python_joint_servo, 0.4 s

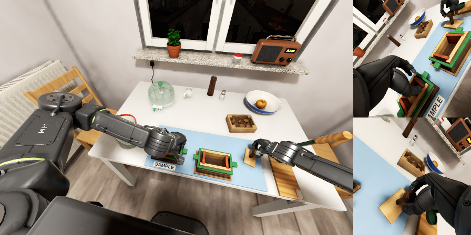R joints 63 65 -96 103 31 -42 69, 512 -312 92, 0 0 -100, 100 -3 0, 44, tips 13 11 104, 20 67 106, 5 67 105, -8 34 56, -18 33 50. L joints 79 43 -107 135 28 -73 85, 395 66 184, 0 0 -100, -94 35 0, 35, tips 13 -15 104, 20 -63 105, 5 -63 105, -9 -34 55, -18 -33 50. Torso joints 773. Base. Camera 130 16 691, 65 15 -75, 22 -98 0
right.servo_j([1.094, 1.136, -1.671, 1.795, 0.546, -0.734, 1.208])
right.gripper.move(0.044)
right.move_thumb(0.013, 0.011, 0.104)
right.move_index(0.020, 0.067, 0.106)
right.move_middle(0.005, 0.067, 0.105)
right.move_ring(-0.008, 0.034, 0.056)
right.move_little(-0.018, 0.033, 0.050)
left.servo_j([1.374, 0.745, -1.864, 2.359, 0.497, -1.269, 1.488])
left.gripper.move(0.035)
left.move_thumb(0.013, -0.015, 0.104)
left.move_index(0.020, -0.063, 0.105)
left.move_middle(0.005, -0.063, 0.105)
left.move_ring(-0.009, -0.034, 0.055)
left.move_little(-0.018, -0.033, 0.050)
torso.move(0.773)
base.move(0.000, 0.000, 0.000)

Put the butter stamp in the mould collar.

right.servo_j([1.094, 1.136, -1.671, 1.795, 0.544, -0.735, 1.209])
right.gripper.move(0.022)
right.move_thumb(0.015, 0.023, 0.104)
right.move_index(0.018, 0.057, 0.106)
right.move_middle(0.003, 0.057, 0.106)
right.move_little(-0.017, 0.033, 0.050)
left.move_middle(0.005, -0.064, 0.105)
